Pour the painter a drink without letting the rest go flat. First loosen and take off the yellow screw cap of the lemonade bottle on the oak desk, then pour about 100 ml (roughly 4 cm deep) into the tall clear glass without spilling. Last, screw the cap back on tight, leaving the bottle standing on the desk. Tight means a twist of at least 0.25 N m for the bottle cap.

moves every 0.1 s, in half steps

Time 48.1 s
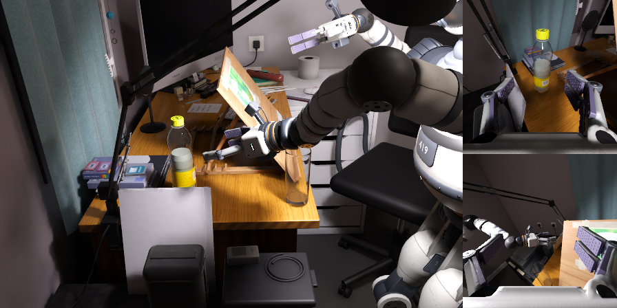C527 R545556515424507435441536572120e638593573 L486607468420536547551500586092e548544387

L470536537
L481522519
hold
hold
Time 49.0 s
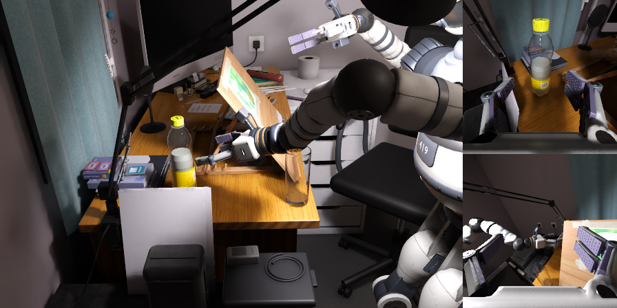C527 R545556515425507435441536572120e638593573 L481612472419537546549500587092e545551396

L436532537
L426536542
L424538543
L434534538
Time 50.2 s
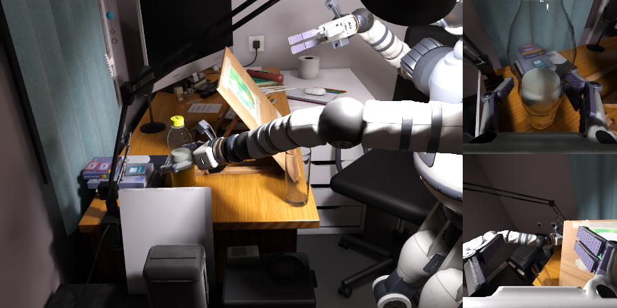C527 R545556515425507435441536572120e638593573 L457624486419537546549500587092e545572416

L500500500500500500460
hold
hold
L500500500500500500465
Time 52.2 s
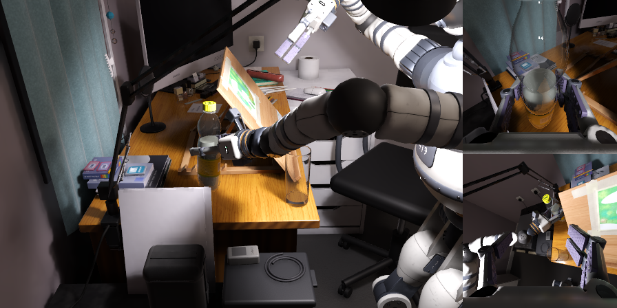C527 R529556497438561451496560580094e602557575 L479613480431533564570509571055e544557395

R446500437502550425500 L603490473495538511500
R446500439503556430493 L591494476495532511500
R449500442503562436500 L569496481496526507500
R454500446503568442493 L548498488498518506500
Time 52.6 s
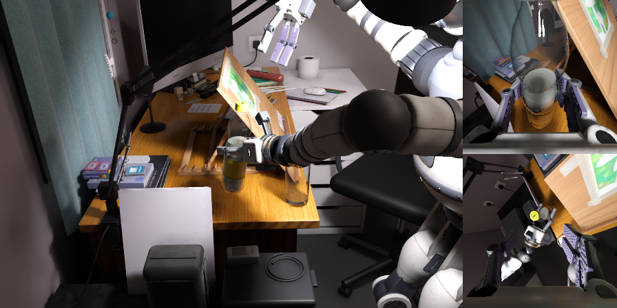C527 R518557485459587472553547571079e579535555 L496612475442532575581516556055e546556379

R458504453503572451500 L525498495
R461512457503576457493 L511500499499504502500
R465520464501580465500
R470526470499584470493
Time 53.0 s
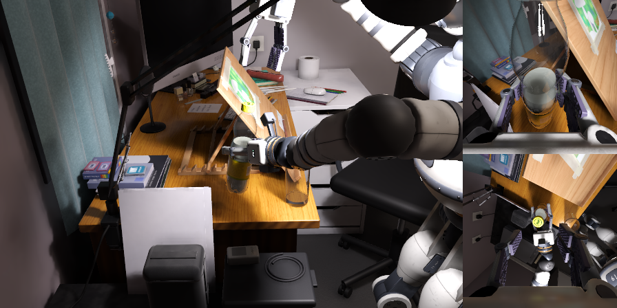C527 R511559477478597490591525532064e568526532 L498612475444532577583517553055e546557376

R475530480496578480500
R483532486495568488492
R490528493495550494500
R495520496497536497500
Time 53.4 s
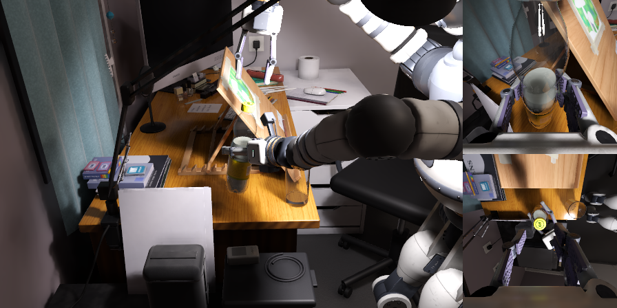C527 R507565474483598495598516490052e564526522 L498612475444532577583517553055e546557376

R496512499496518499500 L501498498
hold
hold
hold
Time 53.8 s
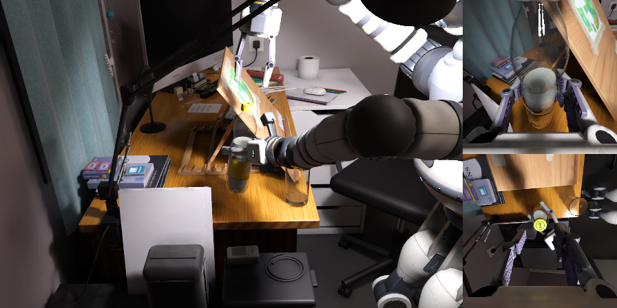C527 R507566474483598495598516485052e564526522 L498612475444532577583517553055e546557376

R500510500
R498524499
R496540501502500501500
R492548500
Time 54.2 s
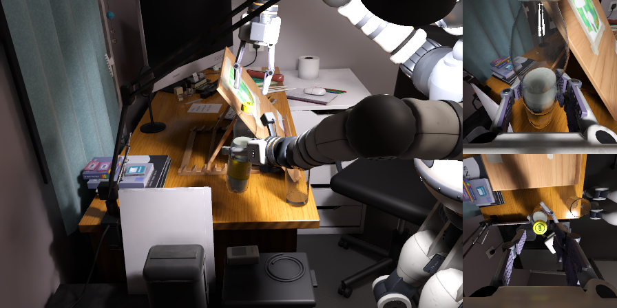C527 R506572474483598496598516485052e563527524 L498612475444532577583517553055e546557376

R492550498
R494544498
R496534499
R496526499
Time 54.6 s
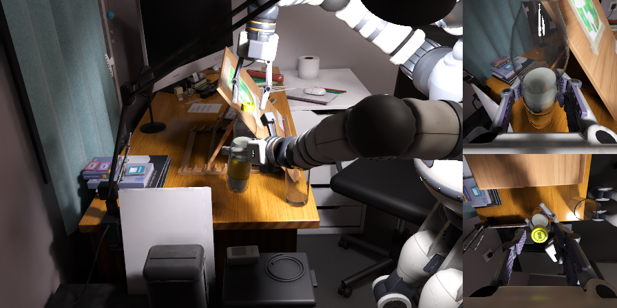C527 R505580474483598496598516485052e562530525 L498612475444532577583517553055e546557376

hold
R500506500
R500500500
R500500500500500500470
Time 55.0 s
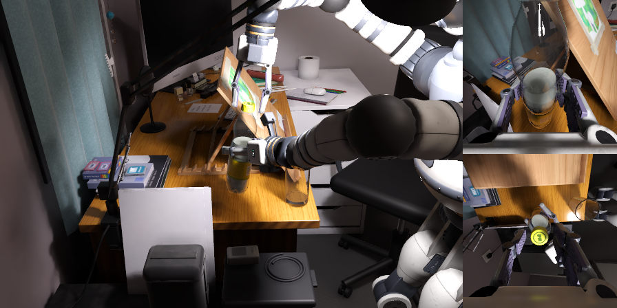C527 R505581474483598496598516485052e561531525 L498612475444531577583517553055e546557376

hold
hold
hold
hold
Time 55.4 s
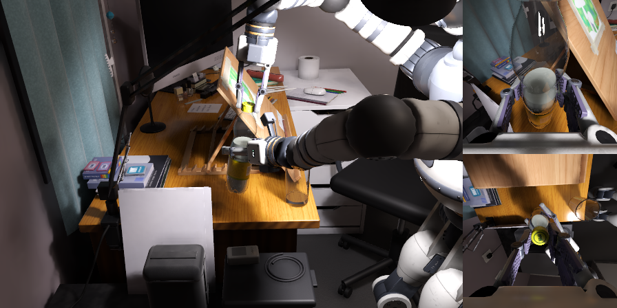C527 R505581474483598496598516485030e561531525 L498612475444531577583517553055e546557376

hold
hold
hold
R500500500501484503500
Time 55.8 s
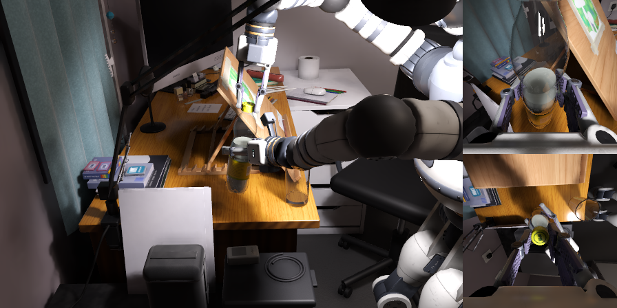C527 R505581474483598496598516486030e561531525 L498612475444531577583517553055e546557376

R500500500506464502500
R502500501511430504500
R500500500517402505500 L502498501501504498500
R502500501519386506500
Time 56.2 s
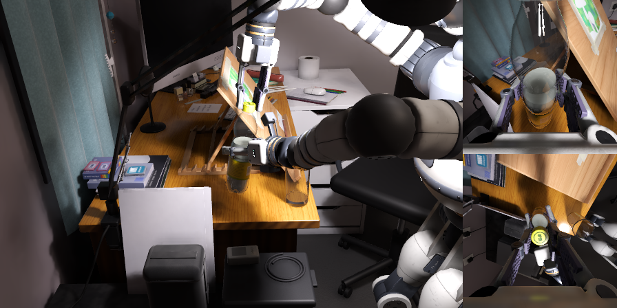C527 R505581474483598496592518536030e560532526 L498612475444531577583517554054e546557376

R500500500521384507500
R500498500521384507500 L498498499500502500504
R502498501520384504500
R502500501520386504500
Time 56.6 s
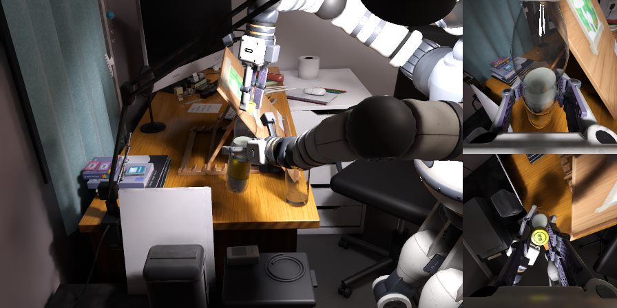C527 R505581474482598495538511592030e559535527 L498612475445532577583517553053e546557376

R502500501520386504500e490520505
R502500501522386505500
R502500501522386505500
R502498501522384505500
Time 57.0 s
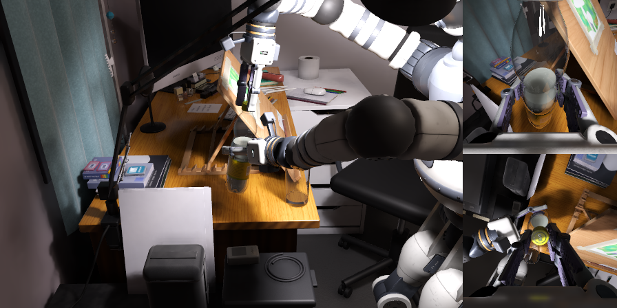C527 R505581474482598495462498592030e557538527 L498612475445532577583517553054e546557376

R501500503522384505500
R501500503522384505500
R501500503522386505500
R501498503524384505500
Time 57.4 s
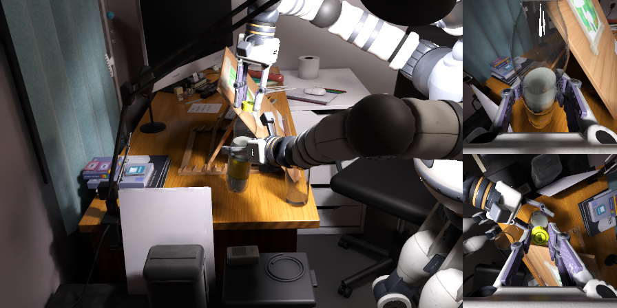C527 R505581473482598494408485537030e556540528 L498612475445532577583517553054e546557376

R501500503524386505500
R501500503524386505500
R501500503522386505500
R501498503522384505500
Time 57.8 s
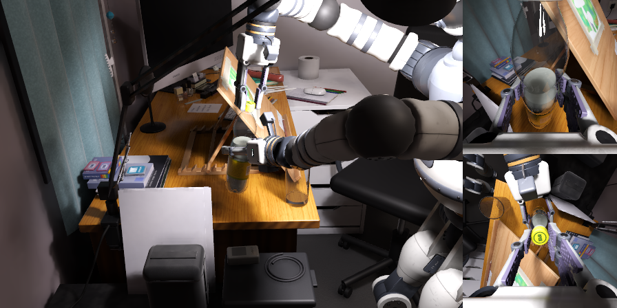C527 R505581473482598494410482460030e555542528 L498612475445532577583517553054e546557376

R501498503524386505500
R499500502524384505500
R499500502524384505500
R499500502521386507500
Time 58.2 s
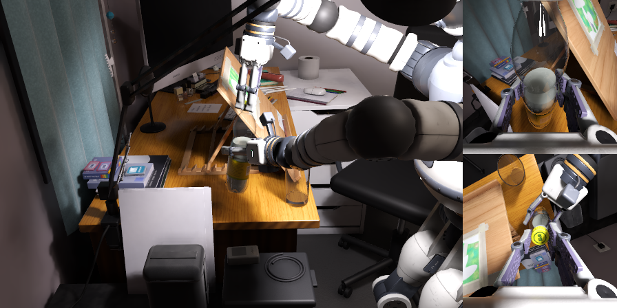C527 R505581474483598495467489406030e554544528 L497612475445532577583517553054e546557376

R501498503521388507500
R501498503521386507500
R500498500521392507513e492512493
R500500500515428505500
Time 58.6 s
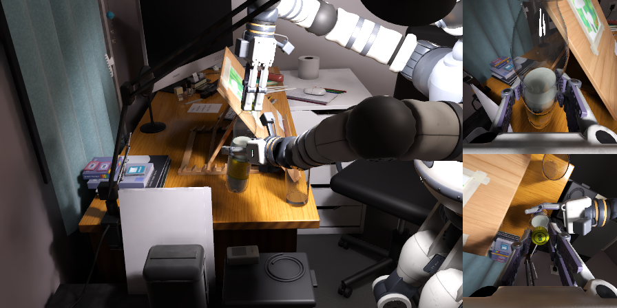C527 R505580474483598494540502408030e554545528 L498612475445531577583517553054e546558376

R500500500508470502500
hold
hold
hold
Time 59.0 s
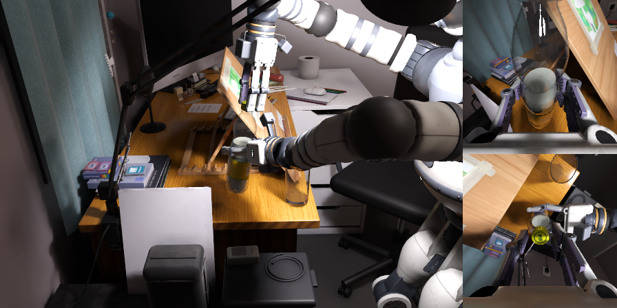C527 R505580474483598495546504411043e553546528 L498612475445532577583517553054e546558376

R500500500500508500500 L502498501500498500500
R500500500492544498500
R500498500485584495500
R500498500481610494500
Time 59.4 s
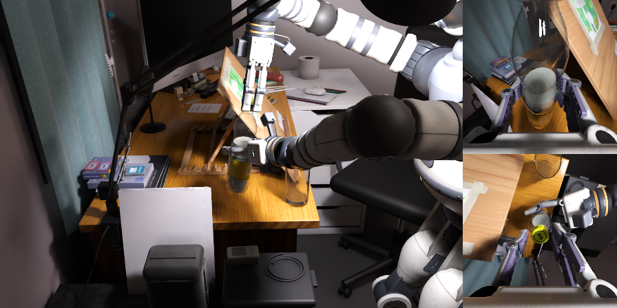C527 R505580474483598495510497401043e554545528 L498612475444532577583517553054e546557376

R501500498481614494500
R500500500480614496500
R502500501478614495500
R502500501478614495500
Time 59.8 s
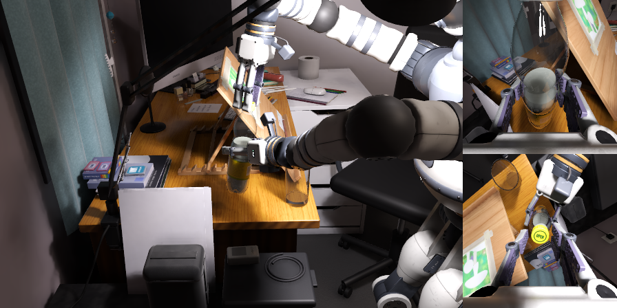C527 R505580474482598495437485424043e555543528 L498612475444532577583517553054e546557376

R500500500479616493500
R500500500481614494500
R500500500479616493500
R502500501478614495500
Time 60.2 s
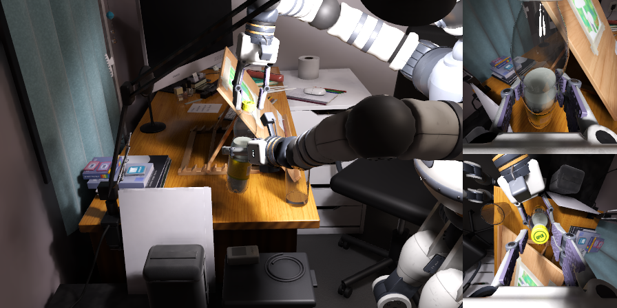C527 R505581474483598495402483493043e555541527 L498612475444532577583517553054e546557376

R500498500478614495500
R501498498481614494500e501496496
R500500500481608494500
R500500500489572496500
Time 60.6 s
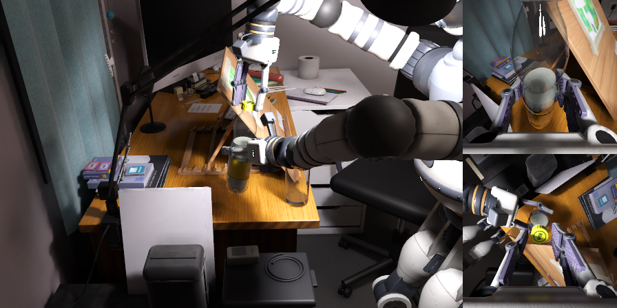C527 R505580474483598495423489563043e556540527 L498612475444532577583517553054e546557376

R502500501494532498500 L500498500
hold
R500500500500500500479
hold
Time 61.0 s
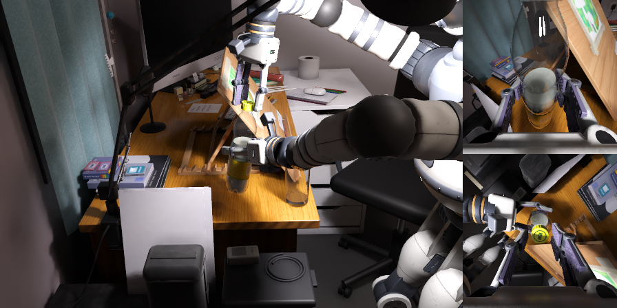C527 R505580474483598496428491568043e556540527 L498612475444532577583517553054e546557376

hold
hold
hold
hold
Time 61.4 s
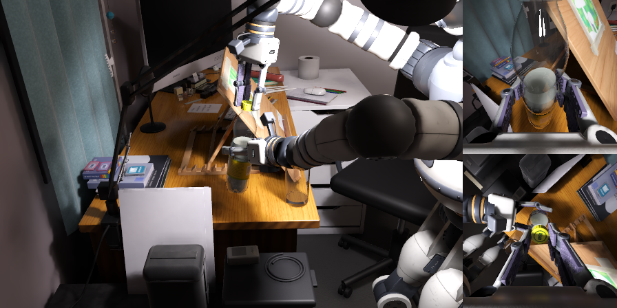C527 R505580474483598496428490568030e556540527 L498612475444532577583517553054e546557376

R500500500502492501500
R500500500508456502500
R502500501513416504490
R502500501519392506500
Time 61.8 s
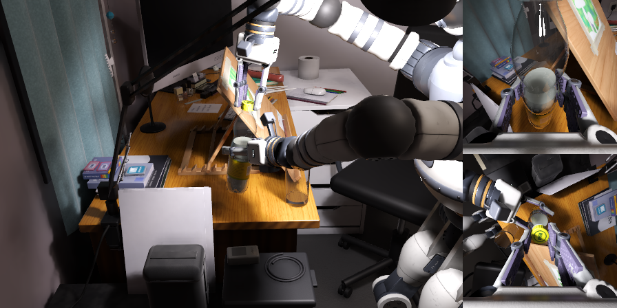C527 R505580474483598495408485537030e556540527 L498612475444531577583517553054e546557376

R500500500519386506500
R500500500522384505500
R500500500522386505500
R502500501522386505500
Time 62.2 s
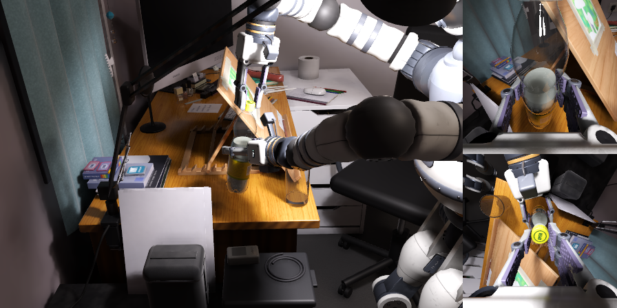C527 R505580474482598495411482459030e555542528 L498612475444531577583516553054e546558376

R502500501520388504500
R502500501522386505500
R500500500522386505500
R500500500522384505500
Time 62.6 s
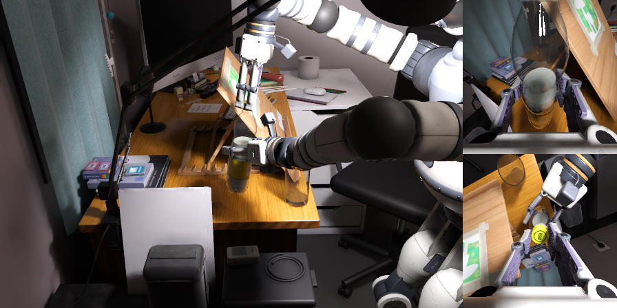C527 R505580474482598494467489406030e555544528 L498612475444531577583517553054e546558376

R502500501522386505500
R502500501524386505500
R502498501521394507500
R501496498513428504500
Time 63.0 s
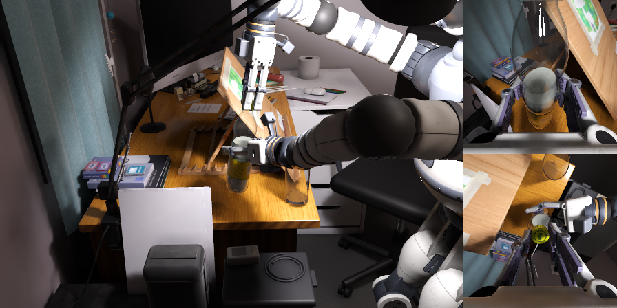C527 R505580474482598495540503408030e554545527 L498612475444531577583517553054e546557376

R502494501
hold
hold
hold
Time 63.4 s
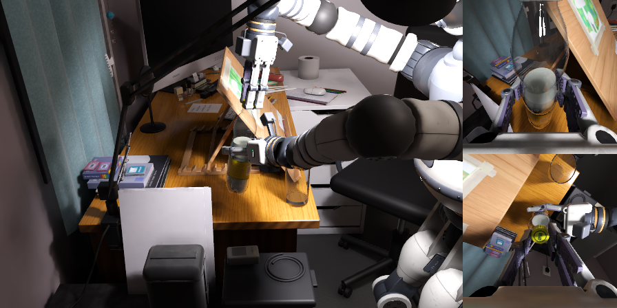C527 R505579474482598495545504411030e554544527 L498612475444532577583517553054e546557376

R504482501
R506464500
R508454500
R508460502 L503500499499500502500
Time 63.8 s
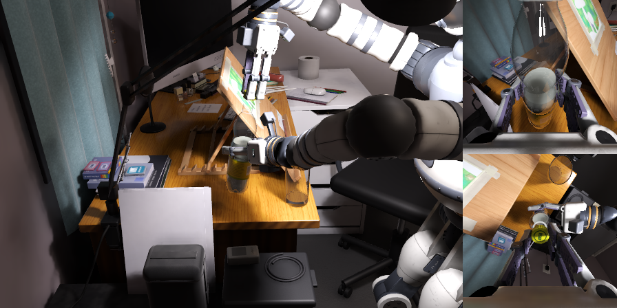C527 R506573474482598495545504411030e555542526 L498612475444531577583517553054e546557376

R506474502 L502502501498504506500
L506504502498508512500e499514497
L509506505497514522500
L513510506497518530500
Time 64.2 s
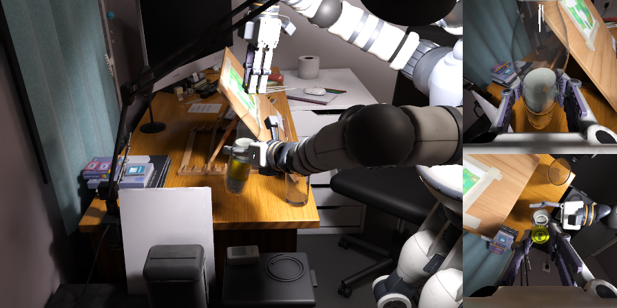C527 R507571474482598495545504411030e556540526 L499613476446527580584526548054e546560375

R500500500 L514512509497520537500
L515512507496520541500
L515510507495520544500
L513508506494520546500
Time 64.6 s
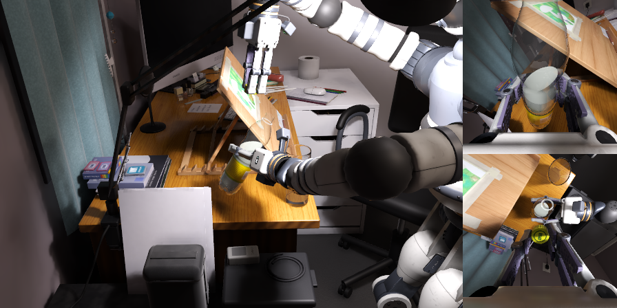C527 R507570474482598495545504411030e556540526 L502616477452514586578551535054e546571372

L507504504496516547500e500536500
L503498503498510547500
L501492504500504548500
L497488501500502546500
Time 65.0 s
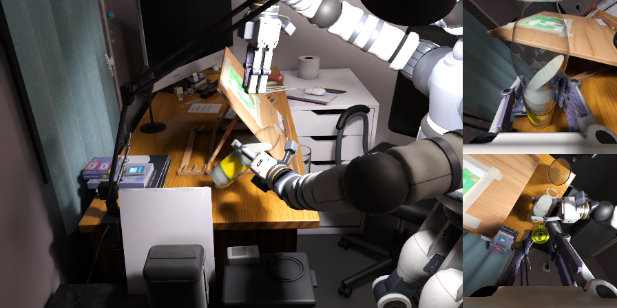C527 R507570474482598495545504411030e556540526 L502615478455499589560574530054e546577373

L497488501500500540500
L496490499499500531500
L497492501499500523500
L498494499500500519500
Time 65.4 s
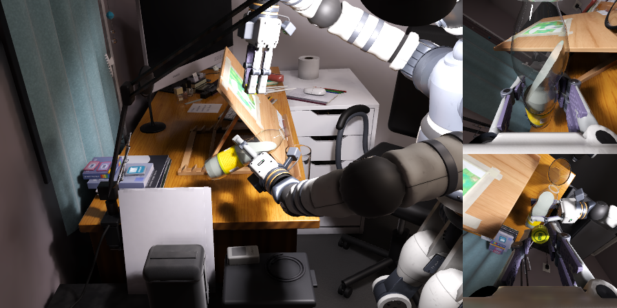C527 R507570474482598495545504411030e556540526 L502614478456491589544585530054e546580375

L500494500501500517500
L500492500500500519500
L500490500499500516500
L500490500499500516500
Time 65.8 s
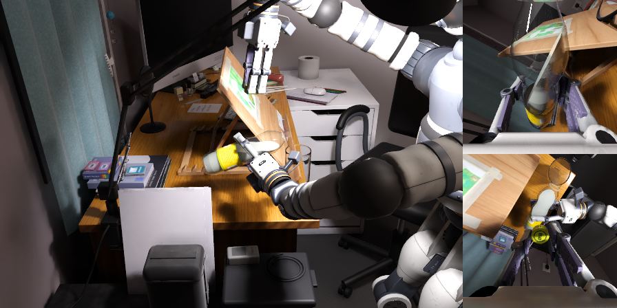C527 R507570474482598495545504411030e556540526 L502613478458485589534589530054e545581375

L498490499501500517500
L497492501502500515500
hold
L500496500499500504500
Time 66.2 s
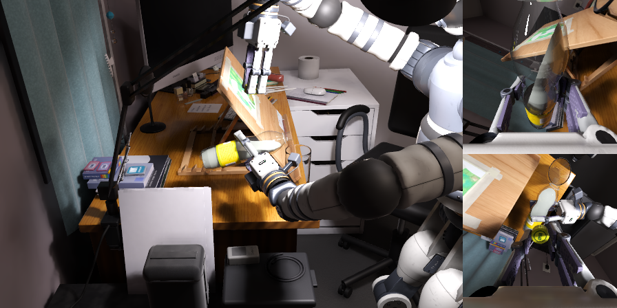C527 R507571474482598495545504411030e556540526 L501612478459482589527591531054e545582376

hold
hold
hold
hold
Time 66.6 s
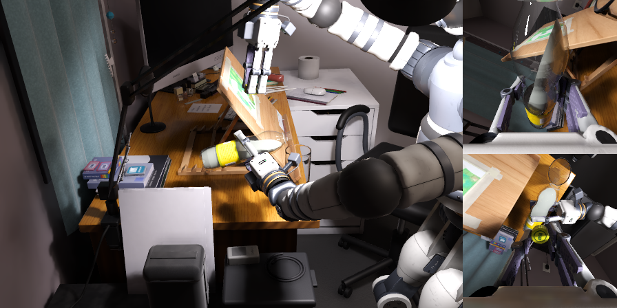C527 R507571474482598495545504411030e556540526 L501611478459482589526591531054e545581376

hold
hold
L504498501501500504500
L506494502501500511500
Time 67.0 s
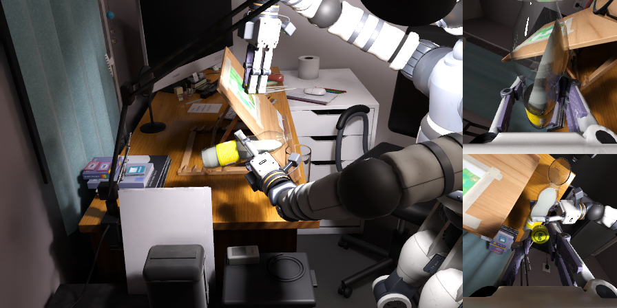C527 R507570474482598495545504411030e556540526 L502611478459481589525592531054e545581376

L504490501501500517500
L502486501500500519500
L500486500501500517500
L500486500500500515500
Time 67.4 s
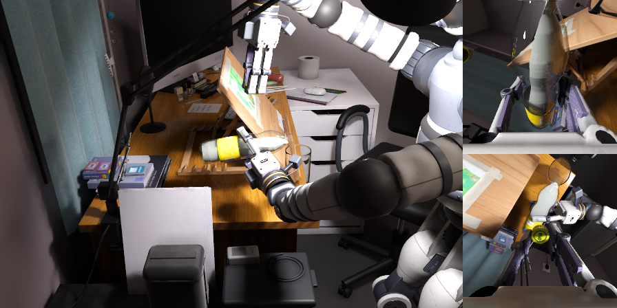C527 R507570474482598495545504411030e556540526 L502609478462476589514594532054e545582377

L500490500501500511500
L500492500500500506500
L500494500501500504500
hold
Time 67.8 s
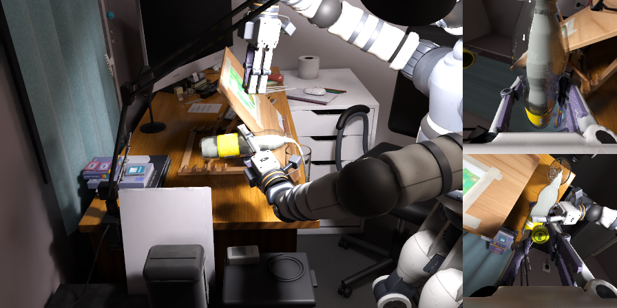C527 R507570474482598495545504411030e556540526 L502608478463474589510594532054e545582377

hold
L502498501499500502500
hold
hold
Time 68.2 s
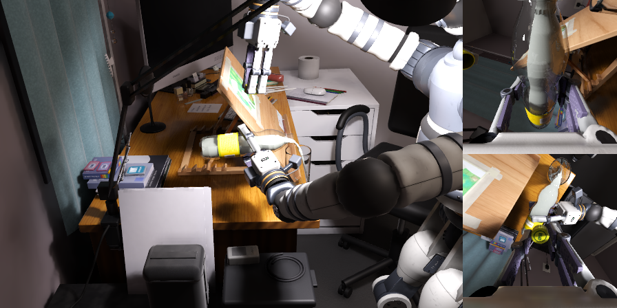C527 R507570474482598495545504411030e556540526 L502608478463474589509594532054e545582377

L500496500499500502500
hold
hold
L500498500499500502500
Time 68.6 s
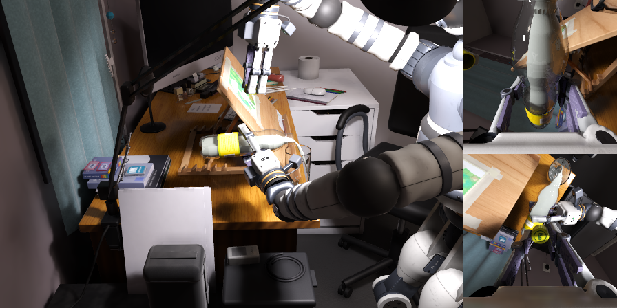C527 R507570474482598495545504411030e556540526 L502607478463474589509595531054e545581377

hold
L500498500501500503500
hold
L500498500
